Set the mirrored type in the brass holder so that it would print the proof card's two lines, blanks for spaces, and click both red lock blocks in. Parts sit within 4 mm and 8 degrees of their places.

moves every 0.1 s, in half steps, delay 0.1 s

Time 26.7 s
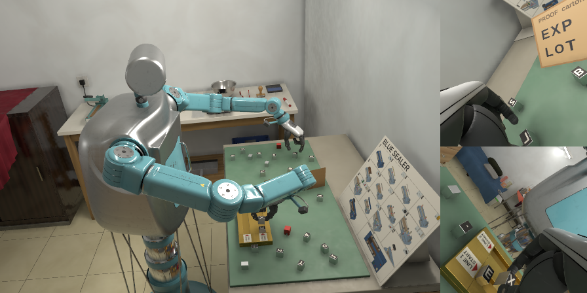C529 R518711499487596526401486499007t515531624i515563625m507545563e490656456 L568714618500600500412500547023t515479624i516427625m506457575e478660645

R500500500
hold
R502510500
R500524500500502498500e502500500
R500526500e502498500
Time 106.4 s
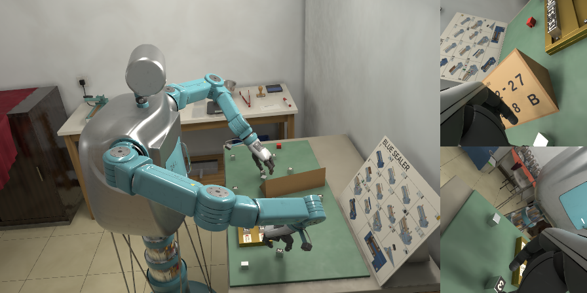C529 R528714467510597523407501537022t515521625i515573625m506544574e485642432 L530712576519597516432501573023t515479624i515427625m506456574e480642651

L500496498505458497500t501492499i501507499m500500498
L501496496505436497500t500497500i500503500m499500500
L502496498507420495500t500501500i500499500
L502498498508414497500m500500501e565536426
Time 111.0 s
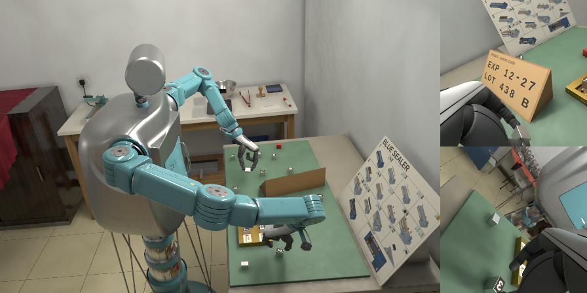C529 R528714467510597523407501537022t515521625i515573625m506544574e485642432 L512706575484591462402490517008t515469624i515438625m507455563e465635659

L493502509477532505500
L495502509481530505500
L499504510485526506500
L499506508485526508500
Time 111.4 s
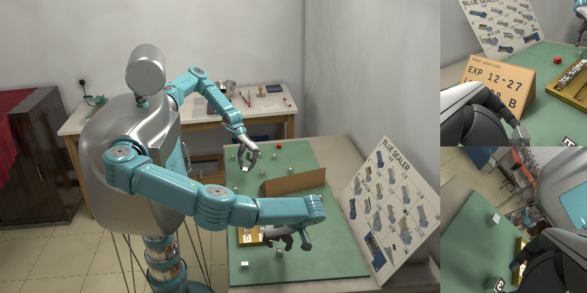C529 R528714467510597523407501537022t515521625i515573625m506544574e485642432 L509707576471584454409491540008t515469624i515438625m507455563e461634661

L495506507485528508500
L495502505485528508500e513516494
L495504507483528508500
L494514515477546517500
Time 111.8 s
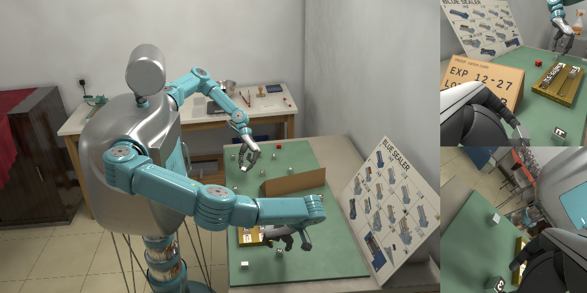C529 R528714467510597523407501537022t515521625i515573625m506544574e485642432 L509707578457577452419491558008t515469624i515438625m507455563e464636659

L495520522468568526500
L499524524466574530500
L499530524472568530500e588584415
L498534518482556526500e564584416
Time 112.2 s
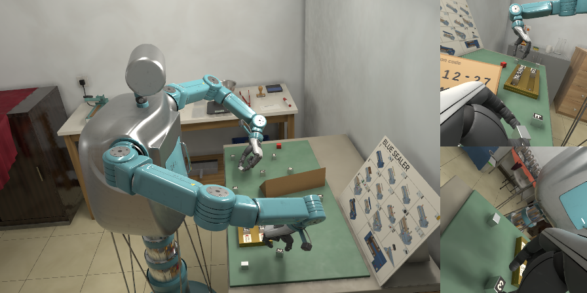C529 R528714467510597523407501537022t515521625i515573625m506544574e485642432 L507711583427558463452496588008t515469624i515438625m507455563e479645650

L494534513491542521500e545570425
L497532508496524512500
L497530504499510504500
L498524502
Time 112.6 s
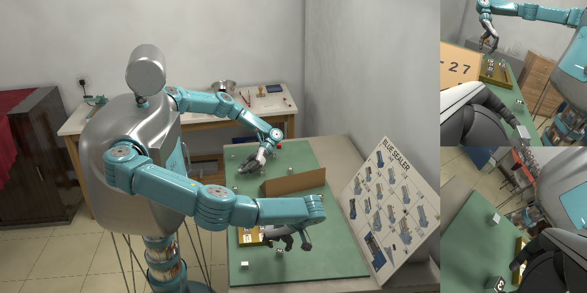C529 R528714467510597523407501537022t515521625i515573625m506544574e485642432 L505717587411543483481500598008t515469624i515438625m507455563e489660635

L500518502t501483494
hold
L500502500
hold
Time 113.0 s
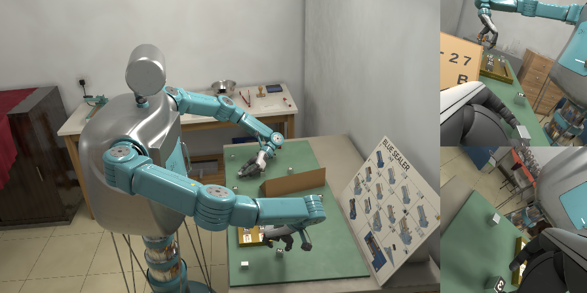C529 R528714467510597523407501537022t515521625i515573625m506544574e485642432 L505721587411543484482500598008t515469624i515438625m507455563e490662632

L500500500
Lt501486495i503515495
Lt500494498i501506498
Lt500501500i500499500
hold
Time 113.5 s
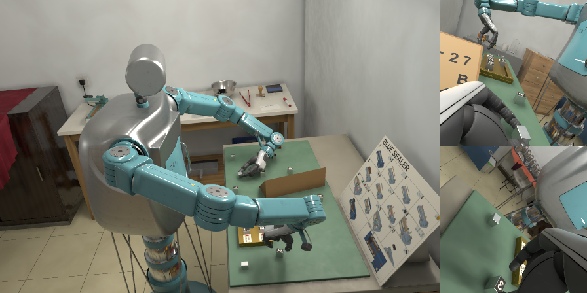C529 R528714467510597523407501537022t515521625i515573625m506544574e485642432 L505721587411543484482500598008t515469623i516438625m507455563e490662633

Lt501502500i500498500
Lt500502500i500498500
Lt500505500i500496500m500500501
Lt500507500i500493500m500501505
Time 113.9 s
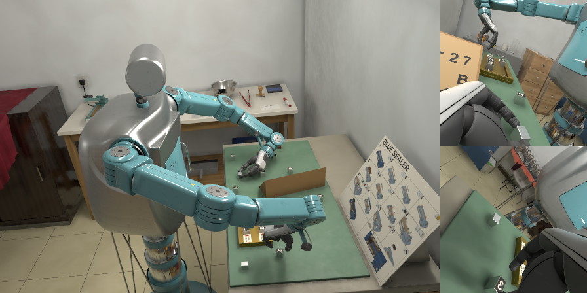C529 R528714467510597523407501537022t515521625i515573625m506544574e485642432 L505721587411543484482500598012t515472624i515435625m507455563e490662633

Lm500500506
Lm500500506
Lm500500506
L508492501t501501501i500499501m500501505
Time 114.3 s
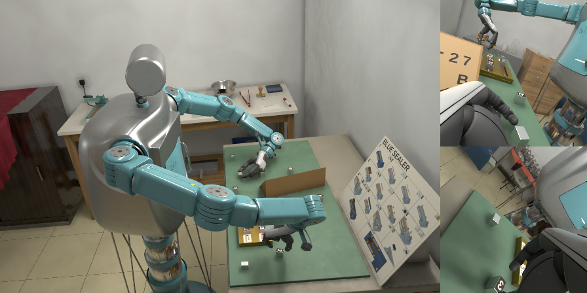C529 R528714467510597523407501537022t515521625i515573625m506544574e485642432 L505721587411543484482500598021t515478624i515428625m507456569e490662633

L518480502500500498500
L512472502505500480500
L498466500508500459500
L488464498510500443500m499500501
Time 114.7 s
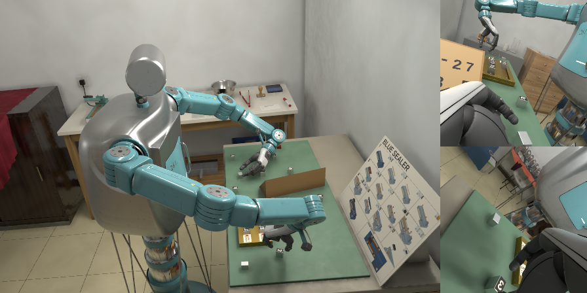C529 R528714467510597523407501537022t515521625i515573625m506544574e485642432 L508718587414548485482500598022t515479624i515427626m507457573e490659635

L482470498512500429500
L478480495513500419500
L477488495514500417500
L477496495513500421500
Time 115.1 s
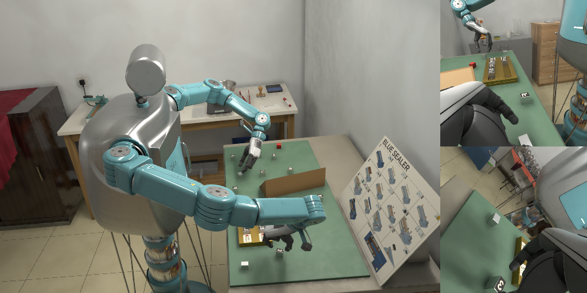C529 R528714467510597524407501537022t515521625i515573625m506544574e485642432 L506713587442581490482499598022t516479625i515427626m506457574e476645652

L479502493511502433500
L485506494507502448500
L493504495504500470500
L496502497
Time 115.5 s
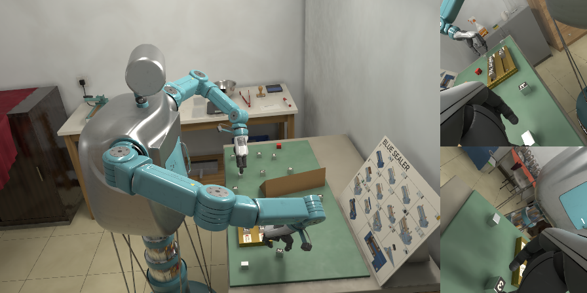C529 R528714467510597524407501537022t515521625i515573625m506544574e485642432 L503714587496600500482499598022t516479625i516427626m506457574e461638660

hold
hold
L500520500498504500500t500498500i500503500
L500538500t500493500i500508500
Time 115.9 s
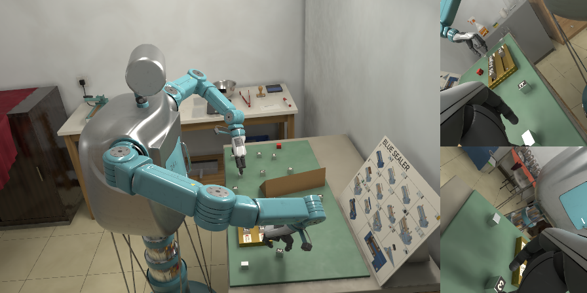C529 R528714467510597523407501537022t515521625i515573625m506544574e485642432 L503714586500600500482500598022t516479625i516427626m506457574e460637661

L500534500500502502500t500488500i500512500
L500516500t500494499i500506499m500500499
L498506500t500499500i500503500m501500500
Lt500497499i501506499
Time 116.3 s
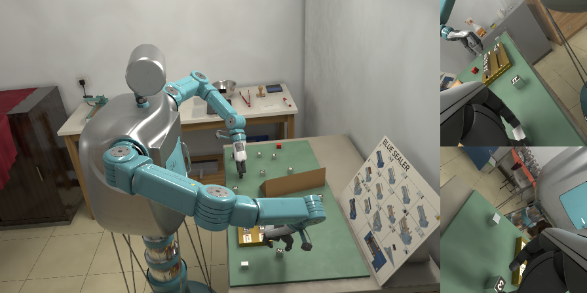C529 R528714467510597523407501537022t515521625i515573625m506544574e485642432 L503720586500600500484500599009t516471625i516436626m506457574e462640660

L500500502t500489497i501513496m500500498
L502496500t501482494i503520493m500500497
L502484500t502480494i503520493m500500497
L501468496m500500497
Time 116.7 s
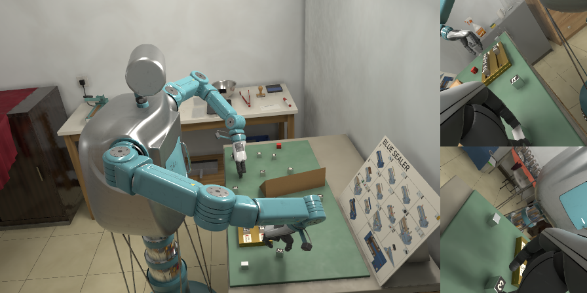C529 R528714467510597523407501537022t515521625i515573625m506544574e485642432 L503720586500600500484500599008t515471624i515439625m506457572e462640660

L500448474500488500500m500500497
L499438449502474500500m500500497
L500456429504464501500i503518493m500500497e536504485
L502480415506458503500e560530472
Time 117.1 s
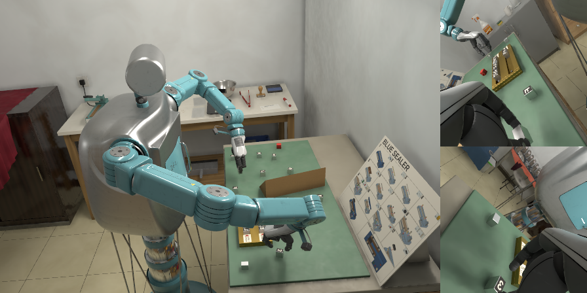C529 R528714467510597523407501537022t515521625i516573625m506544574e485642432 L503710581500600501475499597008t515470624i516439626m507456569e462638660

L503492407504454503500m500500497
L502496397504446503500
L503494391504442503500m500500497
L504494387502442502500
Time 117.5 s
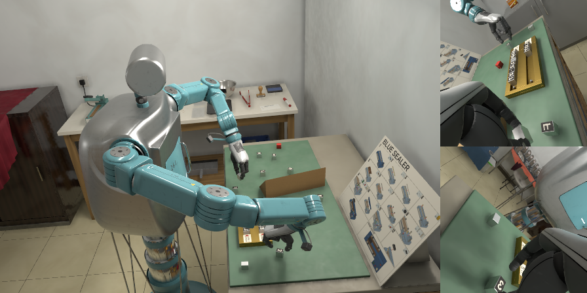C529 R528714467510597523407501537022t515521625i515573625m506544574e485642432 L503707562497600504445495583008t515470624i517439626m507456566e478648651

L503498389502442502500
L503500389503442505500m500499499e576564343
L503502389503442505500e561544335
L501504389503444505500e539536336
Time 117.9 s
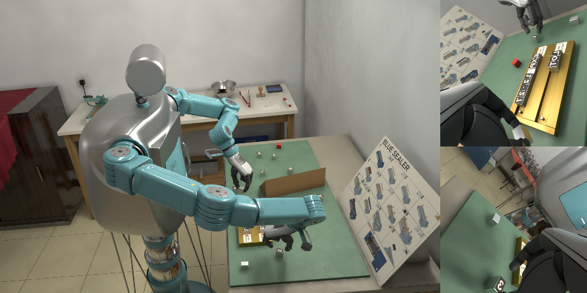C529 R528714467510597523407501537022t515521625i516573625m506544574e485642432 L504707538492600504415491552008t515470624i517439626m507456564e497664621

L498506395501448504500e515532347
L499508405501452504500e507514366
L499512423502460502500e507490394
L500516443500470502500e506480426
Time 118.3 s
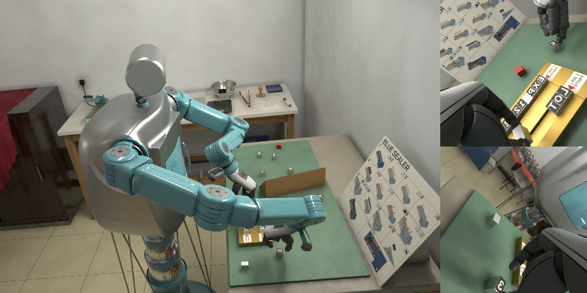C529 R528714467510597523407501537022t515521625i515573625m506544574e485642432 L504708515487599502402487515008t515470624i517439626m507455563e502670589

L501514466498482500500e504486458
L500506486e500494484
hold
hold
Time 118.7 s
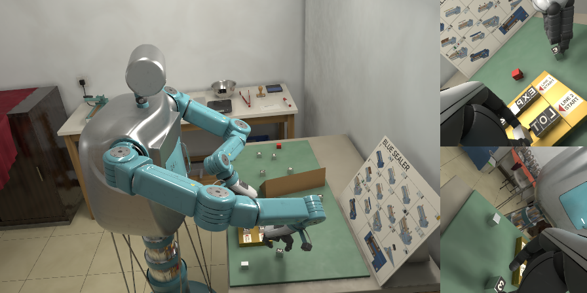C529 R528714467510597523407501537022t515521625i515573625m506544574e485642432 L504711507486599500401486500008t515470624i517439626m507455563e503667578

hold
L504518503502494500500
L506532503502490500500t503481494
L504530503502492502500
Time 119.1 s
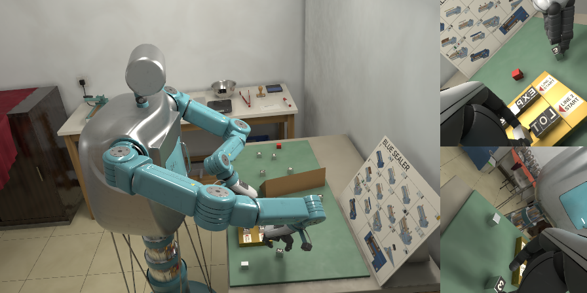C529 R528714467510597523407501537022t515521625i515573625m506544574e485642432 L504712507487599500401487499008t515470624i517439626m507455563e502667578

L502518500
L504506501
L506504501500500498500
L502506500499500490500
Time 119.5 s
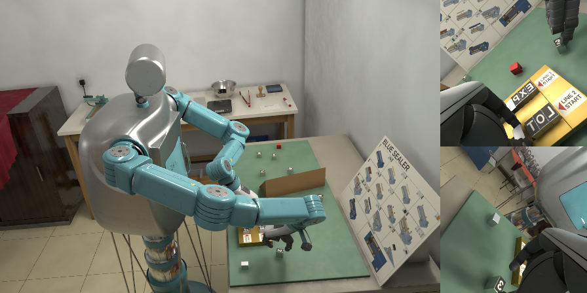C529 R528714467510597523407501537022t515521625i516573625m506544574e485642432 L505716507486599500401486495008t516470624i517439625m507455563e501669578

L496508497499500482500
L494506497499500480500
L493504495500500484500
L495504491
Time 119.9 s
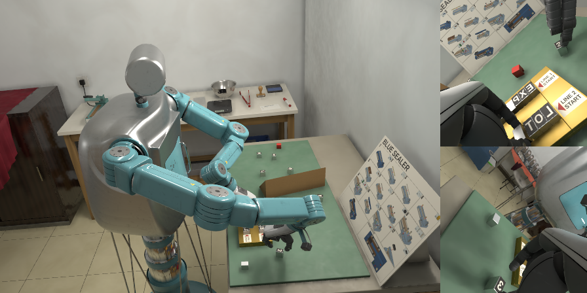C529 R528714467510597523407501537022t515521625i515573625m506544574e485642432 L505717507496600500400496495008t516471624i517440625m507455563e500670577

L497504490
L499504494
L499504496500500500500t504480493
hold
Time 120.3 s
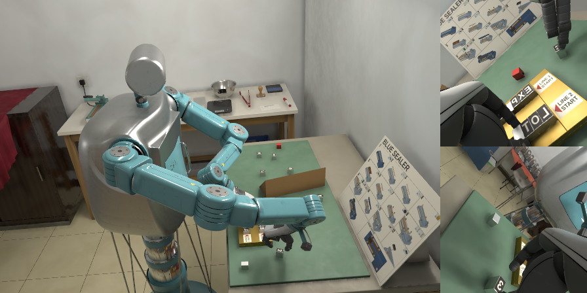C529 R528714467510597523407501537022t515521625i515573625m506544574e485642432 L505717506500600500400500495008t515471624i516440625m507455563e500670575

hold
L500502498t502490497i501509497
Lt500501500i500501500
Li500499500
Lt500501500i500498500
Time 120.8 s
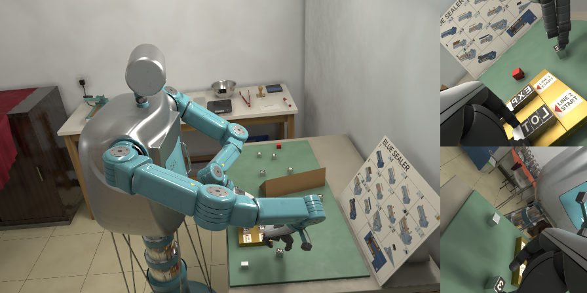C529 R528714467510597523407501537022t515521625i515573625m506544574e485642432 L505717506500600500400500495009t515471624i516439625m507455563e500670574

L498500500t500501500i500497500
L498498500t501502500i500497500
L500486500t501508500i500489500m500500502
L506470503t500507500m500500506e512480500
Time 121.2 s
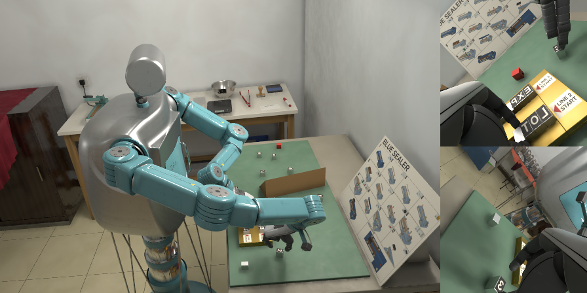C529 R528714467510597523407501537022t515521625i515573625m506544574e485642432 L504717505500600500400500495013t515474624i516436625m507455563e500670574

L534450515500504500500t500504500i499493500
L569436528500508500500t500501500m500500506
L594442537500510500500m500500505
L609456545500512500500m500501505
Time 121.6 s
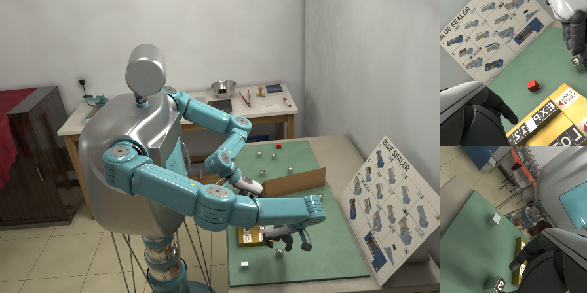C529 R528714467510597523407501537022t515521625i515573625m506544574e485642432 L514706509500600500400500499023t515479624i515427625m507456570e504664579

L616468548500512500500e520456571
L620480549500512500500e515460567
L622494549500512500500e506470557
L620506551500512500500e500482546
